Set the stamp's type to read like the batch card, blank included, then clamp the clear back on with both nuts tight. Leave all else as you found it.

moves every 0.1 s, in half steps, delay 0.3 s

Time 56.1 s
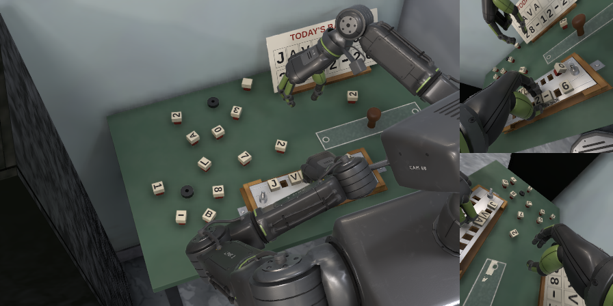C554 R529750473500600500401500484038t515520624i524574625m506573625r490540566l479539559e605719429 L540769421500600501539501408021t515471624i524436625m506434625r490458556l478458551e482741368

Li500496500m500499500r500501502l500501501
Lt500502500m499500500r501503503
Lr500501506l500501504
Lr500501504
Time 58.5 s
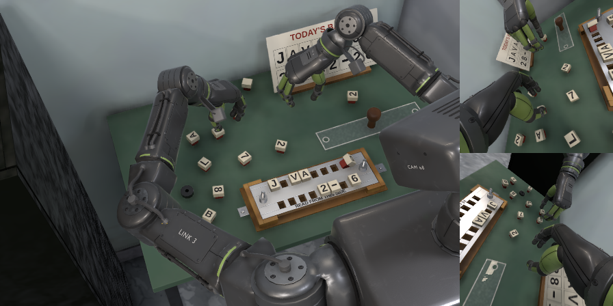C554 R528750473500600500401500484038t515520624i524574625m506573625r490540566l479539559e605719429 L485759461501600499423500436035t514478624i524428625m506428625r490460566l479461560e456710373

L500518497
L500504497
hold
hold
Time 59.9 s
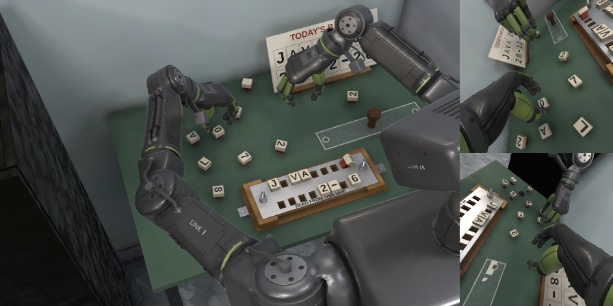C554 R529750473500600500401500484038t515520624i524574625m506573625r490540566l479539559e605719429 L481766464500600500417500444035t514478624i524428625m506428625r490460566l479461560e464710380

L499510498500502500500
L500516497
L503520498
L503518498501500502500t501495500i500505500m500504500
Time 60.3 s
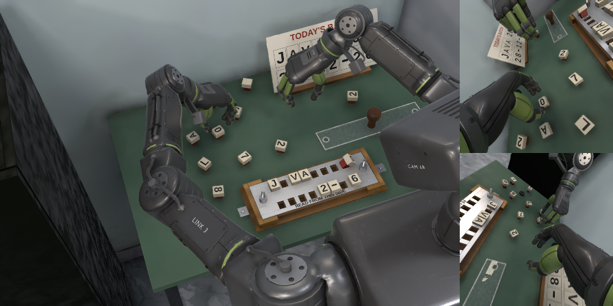C554 R529750473500600500401500484038t515520624i524574625m506573625r490540566l479539559e605719429 L480767465500600500416500445035t514478624i524428625m506428625r490460566l479461560e465710381

L502512496
L500506497i500505500m500504500
Lt500496500i500505500m500504500
Li500505500m500504500
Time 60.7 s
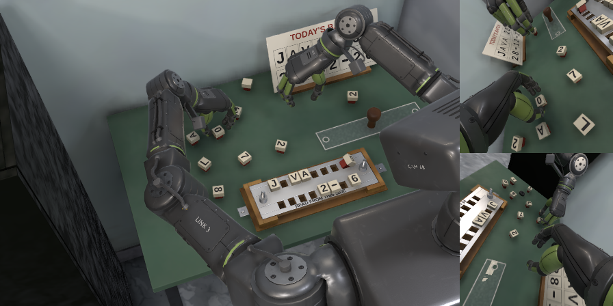C554 R529750473500600500401500484038t515520624i524574625m506573625r490540566l479539559e605719429 L480772465500600500416500446031t515476624i524430625m506430625r490460566l479461560e467712382

Lt500497500i500506500m500504500
Lt500499500i500501500m500499500
L502498496t500495499i499502499m500501500r500500499l500500499
Lt501490497i499504498m500503498r500500497l500500497
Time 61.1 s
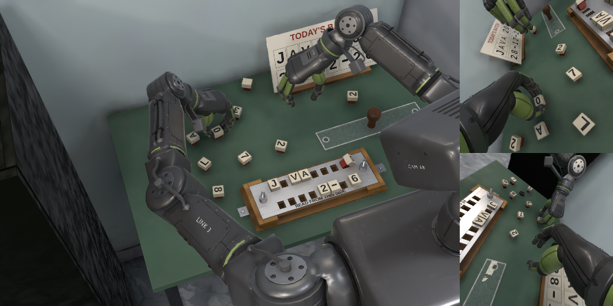C554 R529750473500600500401500484038t515520624i524574625m506573625r490540566l479539559e605719429 L480773465500600500416500446023t515473624i524435626m506434625r490460566l479461560e467712382

Lt501488497i499506498m500505498l501500497
Re489506495 Lr500500497
Re479514488 Lr500500497l501499497
Re472516486
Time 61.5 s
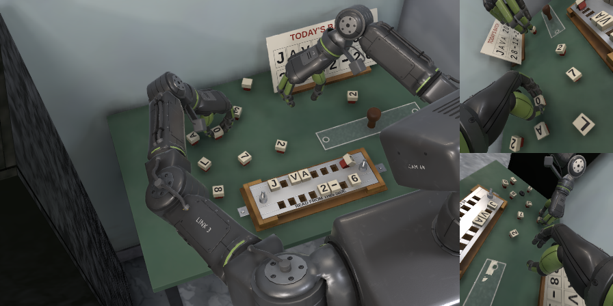C554 R529750473500600500401500484038t515520624i524574625m506573625r490540566l479539559e605719429 L480773465500600500416500446021t515472624i524436625m506435625r490460565l479461559e467712382

Re471516484 Lr500500497l500500498
Lr500500497l500500498
hold
hold
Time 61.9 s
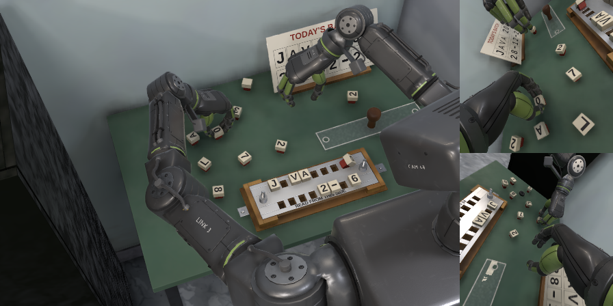C554 R529750473499600500401499484038t515520624i524574625m506573625r490540566l479539559e602721427 L480773465500600500416500446020t515471624i524436625m506435625r490460561l479460555e467712382

Li499506498r500499498l500499498
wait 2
R504496499500502500500 L508486494500498500500r500499499l500499499
R510496503 L516472491500492500500
R518498507500502500500 L529450486500482500500
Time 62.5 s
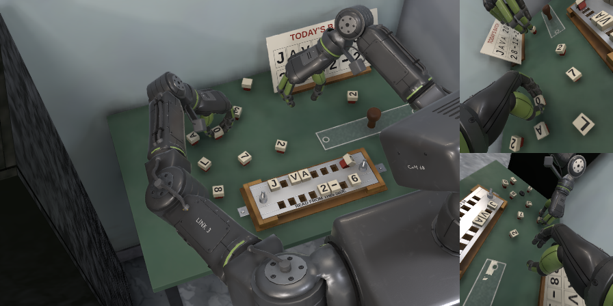C554 R529750473500600500401500484038t515520624i524574625m506573625r490540566l479539559e600723426 L480773465500600500416500446020t515471624i524436625m506435625r490460557l479460552e467712382

R524498509500504500500t500501500i500499500m501499500 L547432480500476500500r499498499e454484464
R529498513500506500500t500503500m500498500e510502500 L563428474500468500500e456482463
R539498519500508500500t500508499i500497500m500496499r500500498l500500498e513502501 L577434466499458498500
R544498522500508500500t500503500i500499500m500498500r500501500l500499500 L589452462500452497500
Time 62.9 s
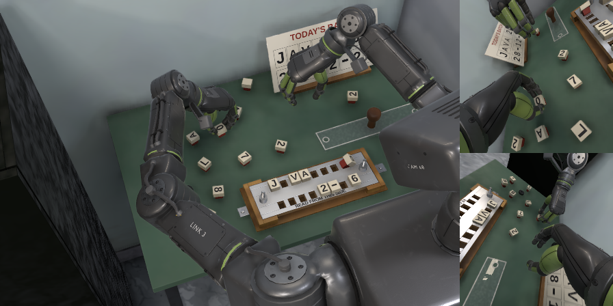C554 R530750474500600500401500485038t515520624i524574625m506573625r490540566l479539559e601723426 L483767464499600500420499440020t515471624i524436625m506435625r490459556l478459551e462712377

R544498522500508500500t500498500m500501500r500500501l500500501 L590476464500452497500
R544500522500508500500 L589494462499452498500
R542498524500508500500 L589500462497452500500
R542496524502508499500 L590500464499452498500
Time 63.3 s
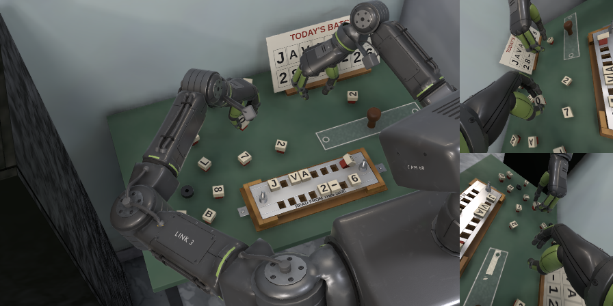C554 R539750479500600500400500491030t515525624i524571625m506570625r490540565l478539559e606724427 L501753456499600501445500417020t515471624i524436625m506435625r490457556l478459551e453709369

R541496522502508499500 L589500462499450498500
R543498521500508500500 L587498463500450500500
R543498521501508502500 L587500463500452500500
R541506522501508502500 L586502464500452500500
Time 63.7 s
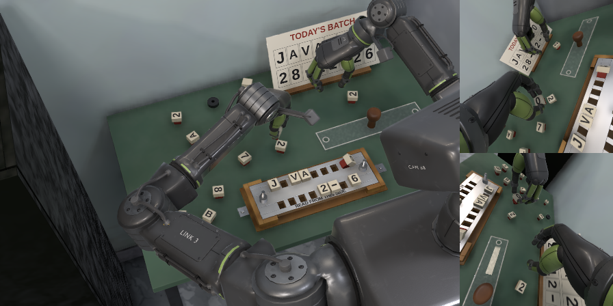C554 R547750484500600500400500496035t515522624i524572625m506572625r490540566l478539560e610723428 L518753449500600500473500404020t515471624i524436625m506435625r490457556l478459551e457712372

R541518522500508500500 L583504464500452500500
R533534518 L567516470498462501500
R524552512502504499500 L549534476498472501500
R512554503 L527542485500484500500
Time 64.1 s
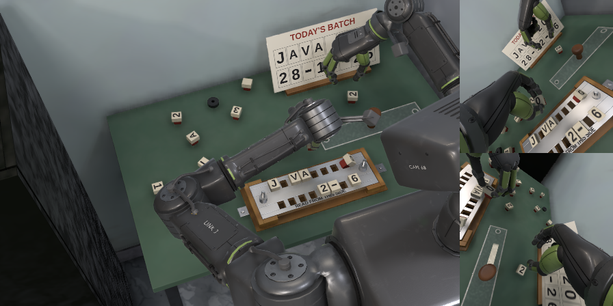C554 R557751490499600500400499503035t515522624i524572625m506572625r490540566l478539560e616723428 L539754441500600500514500401020t515471624i524436625m506435625r490457556l478459551e477721384

R503544498 L508540491500494500500
R498526497500500500500 L499528496500498500500
R498512497 L499512498
hold
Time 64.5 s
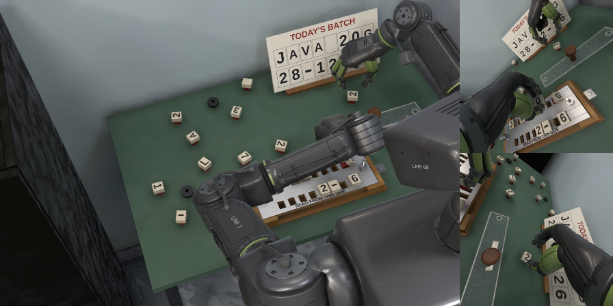C554 R562761493500600500400500506035t515522624i524572625m506572625r490540566l478539560e617725427 L548760437500600500532500405020t515471624i524436625m506435625r490457556l478459551e486726385

hold
hold
hold
hold
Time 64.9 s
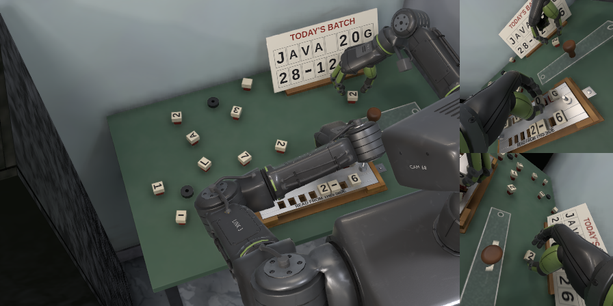C554 R562765493500600500400500506035t515522624i524572625m506572625r490540566l478539560e616726426 L549764437500600500533500406020t515471624i524436625m506435625r490457556l478459551e487727384

hold
L496498498
Lt502489497m500504499
hold
L498498497
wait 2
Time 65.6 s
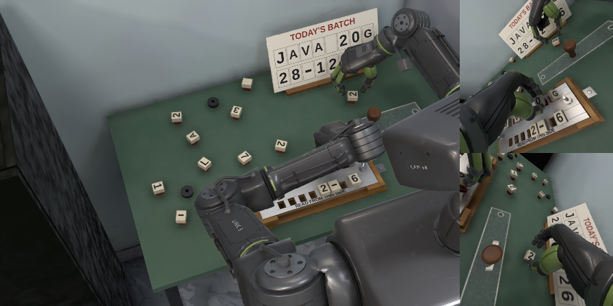C554 R562765493500600500400500506035t515522624i524572625m506572625r490540566l478539560e617726426 L548764437500600500533500406020t515471624i524436625m506435625r490457556l478459551e486727384

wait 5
R502500499500502500500 L499500498500496500500
R504504502 L500502500498494501500
R504510502 L500506500
R502512499 L499510498
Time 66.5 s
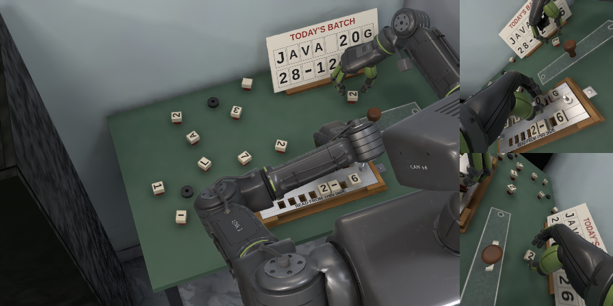C554 R562765493500600500400500506035t515522624i524572625m506572625r490540566l478539560e617726426 L548764437500600500533500406020t515471624i524436625m506435625r490457556l478459551e486727384

R499514496 L498514497
R498512497t500504500i500495500m500495500 L498516497
R498508497 L498514497
R500504497t500504500i500495500m500495500 L499508498
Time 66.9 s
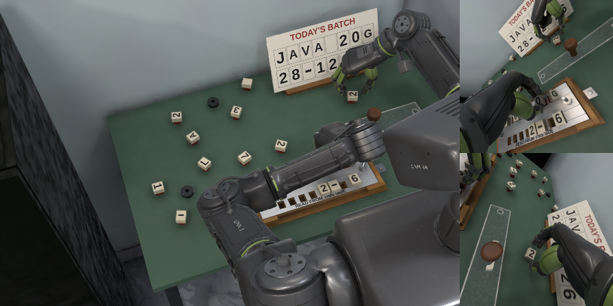C554 R563768493500600500400500507035t515522624i524572625m506572625r490540566l478539560e616726426 L548766437499600499535499406020t516471624i524436625m506435625r490457556l478459551e487729383

R500502497t500504500i500495500m500495500 L499502498
Ri500495500m500495500
Rt500503500i500495500m500495500
Rt500502500i500499500m500499500
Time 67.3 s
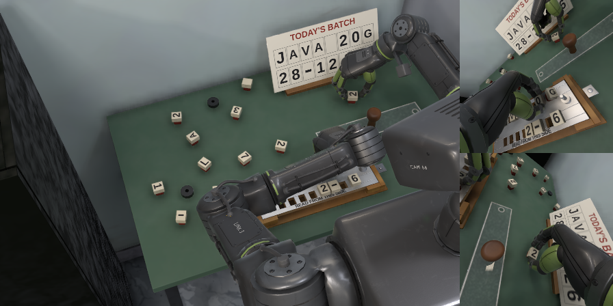C554 R563770493500600500400500507026t515526624i524566625m506567625r490540566l478539560e616726426 L548769437499600499535499406020t516471624i524436625m506435625r490457556l478459551e487730383

Rt500507498i500499499m500499498r500500498l501500498
Rt501512497i499497499m500497498r500500497
Ri499496498m500496498r500500497l501500497 Lt500492498i500504499m500503499
R499492496i499494498m500494498r500500497 Lt500497500i500501500m500501500
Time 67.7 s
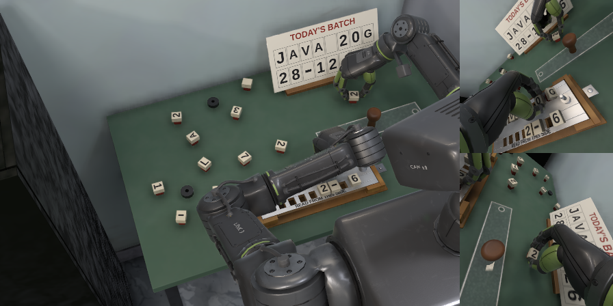C554 R562770493500600500400500507023t515526625i524564626m506564626r490540566l478539560e616726426 L548769437499600499535499406020t516471624i524436625m506435625r490457556l478459551e487730383

R499486496i499493498r500500497l501500497 Lt500501500i500499500m500499500
R499478498r500500497 Lt500503500i500497500m500497500
R499470498i499494499r500500497l500500498 L499496498t500504500i500496500m500496500
R499466498r500500497l500500498 L497486500
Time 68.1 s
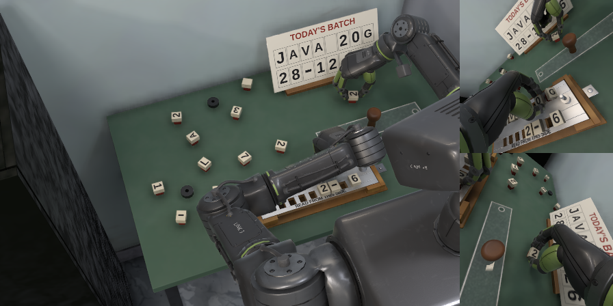C554 R562769493500600500400500507021t515528624i524564625m506564625r490540563l479539557e616726426 L548769437499600499535499406022t515472624i524436625m506435625r490457556l478459551e487730383

R499466496 L491472502i500497500m500498500r500501504l500501503e489484508
R496464491500504500500r500501498l500501498 L470454510500502500500m500499500
R491464482500510500500 L444446519500506500500t500501500i500498500m500499500r500502507l501502506
R482466459502524499500 L420460529500508497500m500499500l501501503
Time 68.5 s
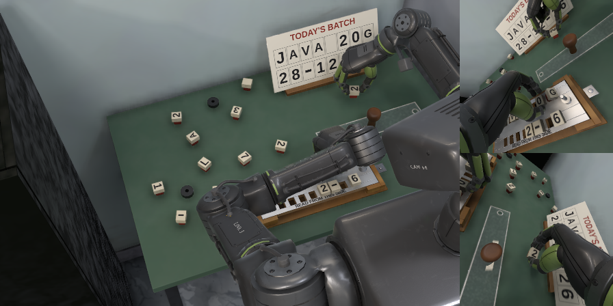C554 R563765493500600500400500507020t515528624i523564625m506564625r490540559l479539554e617725427 L548768437499600499535499406029t515475624i524432625m506431625r490457556l478459551e487729383

R471468437502538499500t501510497r499501499l500501499 L403482537500508497500r500499503
R463474416500548500500 L394492541500508500500r500500502l500500502
R457482405500554500500 L395496543500510500500r500500502e439472471
R455490399500558500500r500501499l500501499 L393496544502510499500e443470470
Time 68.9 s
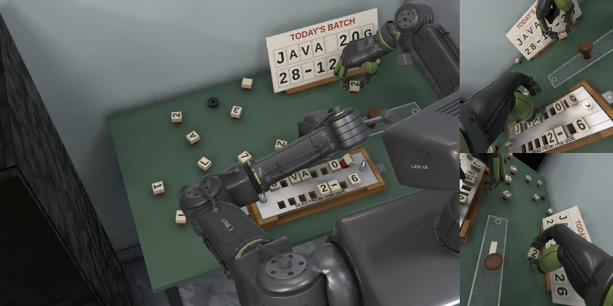C554 R561757489500600500401500516020t515528624i523564625m506564625r490541558l479540552e620729424 L537759442500600499532499405032t515476624i524429625m506430625r490459563l479461556e478723382

R455492399500560500500 L393496544503508500500r500500501l500500502e451474471
R455496402500558500500 L395496543503508500500r500501501
R456496403500558500500e459534458 L392496542502508499500l501500501
R460496405500558500500e470516480 L394496541502508499500
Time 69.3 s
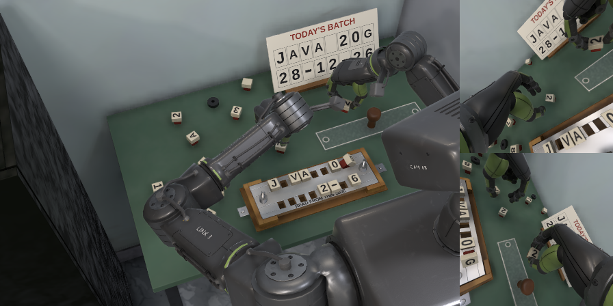C554 R552754469500600500415500553021t515528624i523564625m506564625r490541557l478542551e622742412 L514758452500600499525499403032t515477624i524429625m506429625r490459565l478461558e464718376

R462502411501554502500e476502498 L395496543501510502500
R472516431501542502500e488496507 L398496543501510502500
R482532451500530500500e496496508 L398496543502508499500
R492536476499516498500e504500499 L402496542503508500500
